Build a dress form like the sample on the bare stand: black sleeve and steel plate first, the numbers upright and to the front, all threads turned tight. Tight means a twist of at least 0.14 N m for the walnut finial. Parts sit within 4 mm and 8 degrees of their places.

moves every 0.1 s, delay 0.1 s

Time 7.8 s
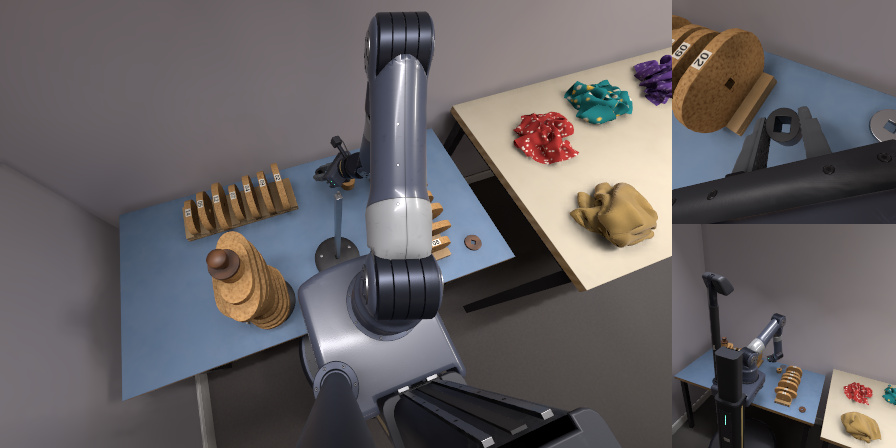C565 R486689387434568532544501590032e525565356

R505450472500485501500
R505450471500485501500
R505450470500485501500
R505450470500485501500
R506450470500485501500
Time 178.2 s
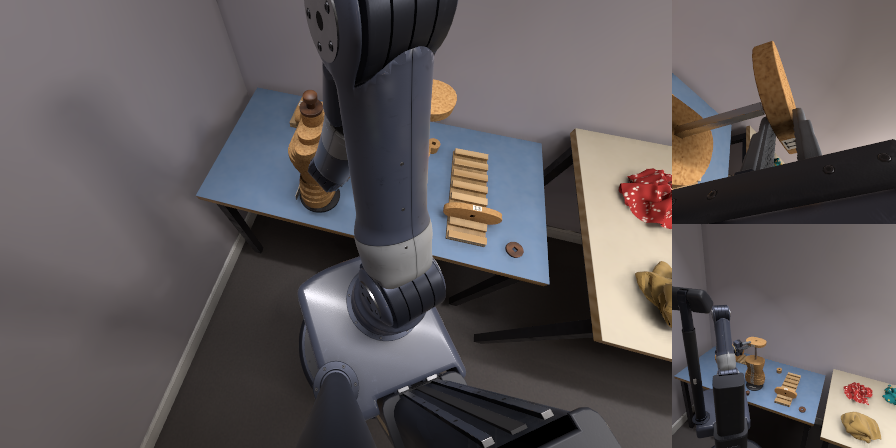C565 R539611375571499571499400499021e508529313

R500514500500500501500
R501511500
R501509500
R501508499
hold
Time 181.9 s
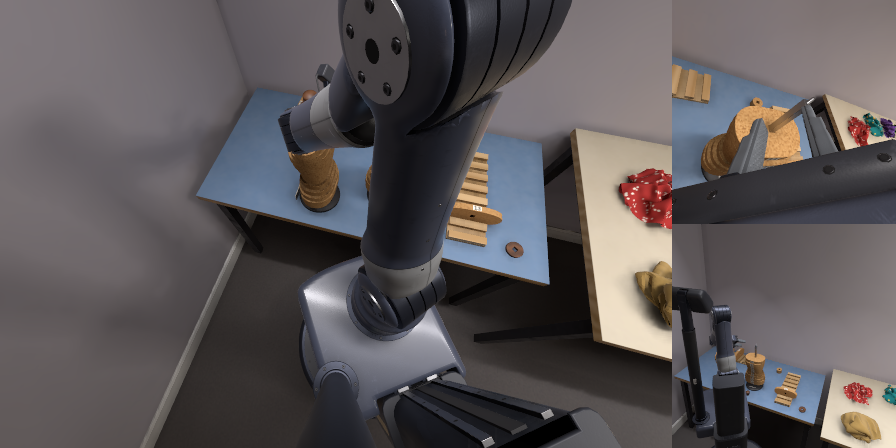C565 R525610377566541563564425482039e516522293

R496463520504503518500
R496464519504503517500
R496464518504503517500
R495467517504503516500
R497474514503502513500
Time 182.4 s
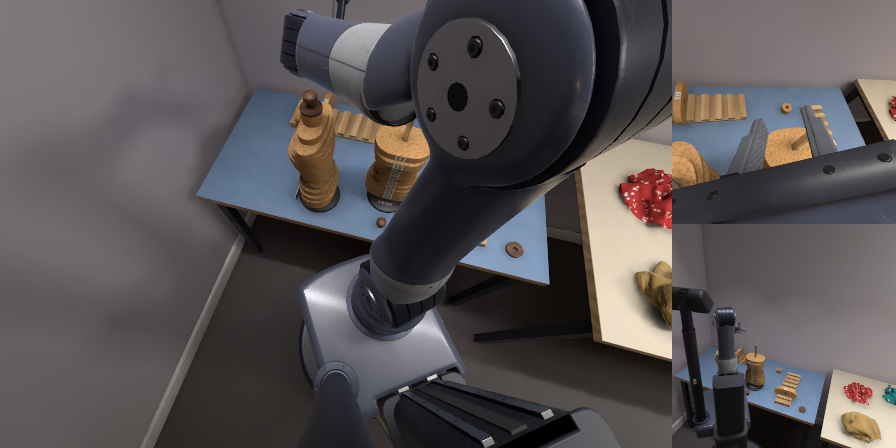C565 R522590387553556564583451473039e524520281

R498481510502501509500
R499489506501501505500
hold
hold
hold
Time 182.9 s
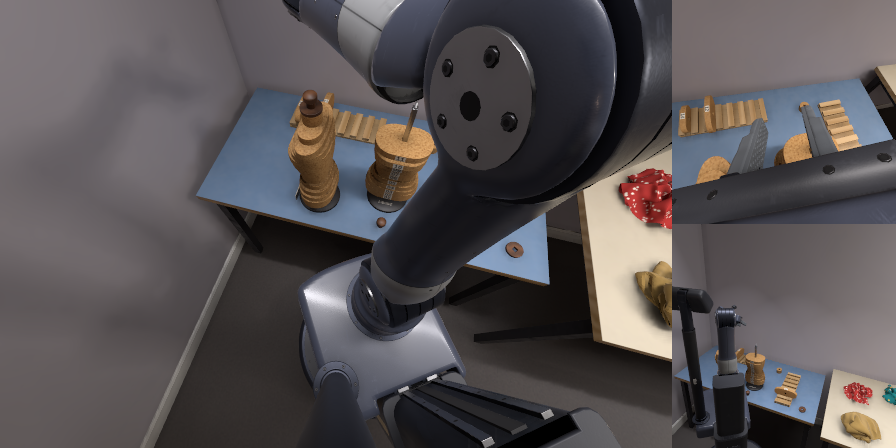C565 R521581392546561564588465470039e525520280

hold
B504505496
B511512490
B519521483
B526529476
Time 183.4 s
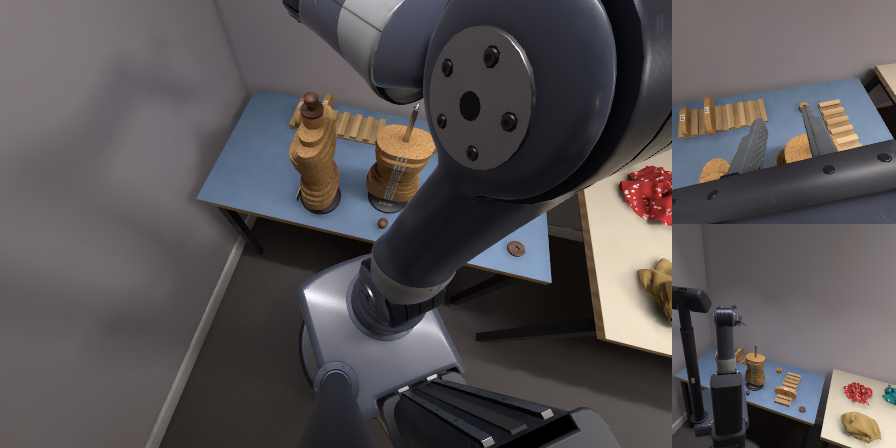C565 R521582392546561564589465470039e526520280

B532536470
B537542465
B540545462
B544548459
B544548459
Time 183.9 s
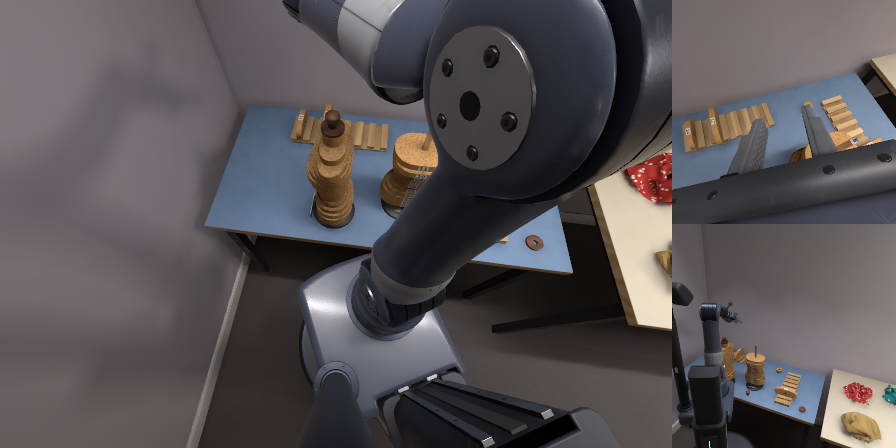C565 R521582392546561564588464470039e528520279

B544548460
B541545462
B537541465
B533537469
B528531474
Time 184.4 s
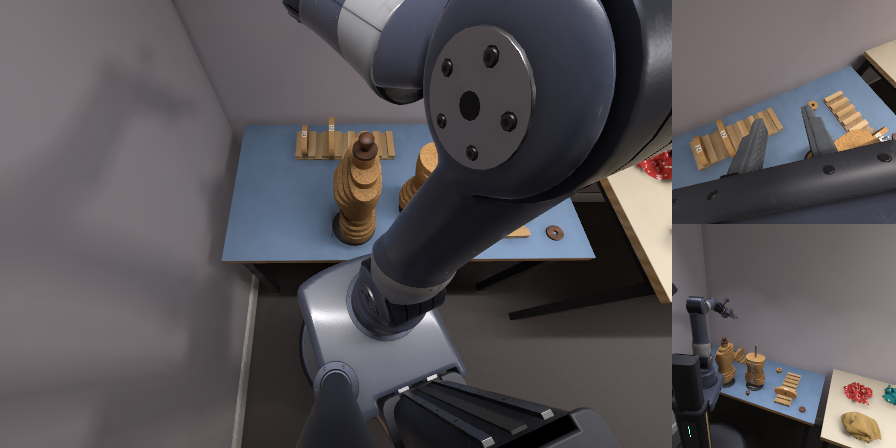C565 R521582392547561564588464470039e527520279

B520523481
B512514488
B505506495
hold
hold
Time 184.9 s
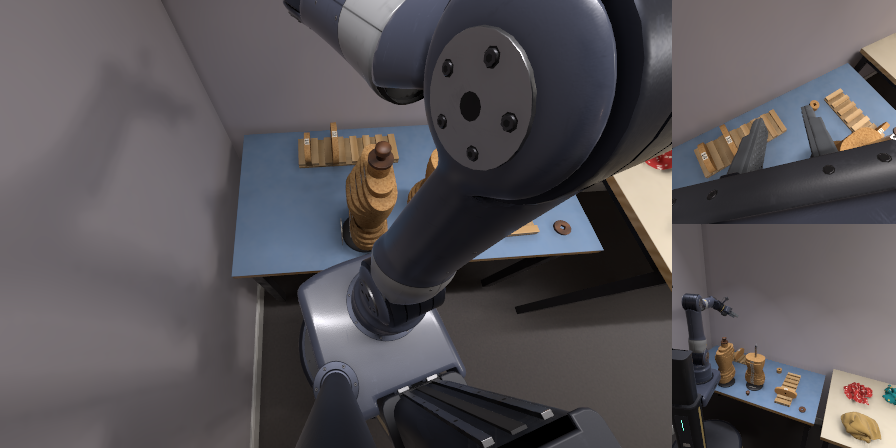C565 R521582392547561564588464470039e525520280

hold
hold
R498511504498499502500
R496524509496498503500
R493536514494497504500
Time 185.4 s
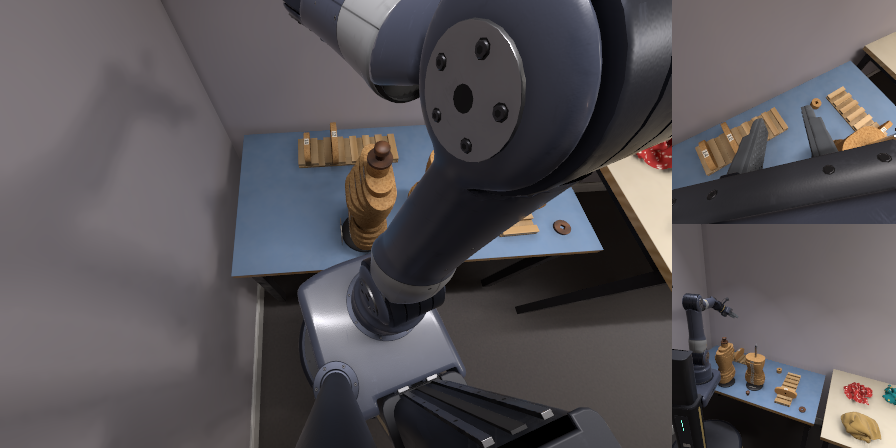C565 R520585393545563563589465471039e524520281

R491543516493496505500
R490547517493496506500
R490548518493496507500
R489548518493496507500
R490549517492496507500
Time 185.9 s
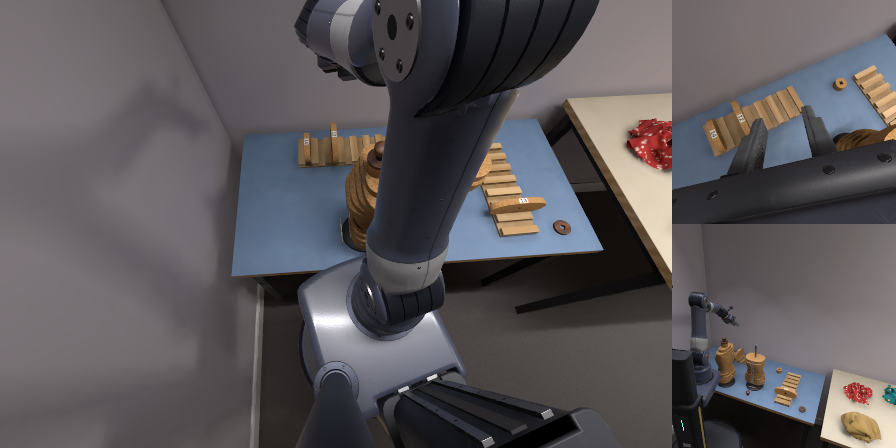C565 R515609402534575557594472482039e519523297

R490548517493496506500
R490548517493496506500
R489548516493496506500
R490548515494496506500
R490548515494496506500
